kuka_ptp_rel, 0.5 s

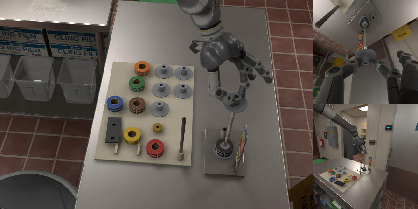R joints -18 61 -57 85 26 39 -65, 723 -315 281, 21 -50 -84, 95 32 5, 18, tips 0 -22 175, 30 95 176, 0 19 178, -30 96 176. Torso joints 988. Base. Camera 233 -884 1137, 26 57 -78, 91 -41 1

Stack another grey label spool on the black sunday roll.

PTP_REL {A1 0.35, A2 0.41, A3 0.40, A4 -0.21, A5 0.24, A6 -0.41, A7 0.14}
GRIP(2.7)
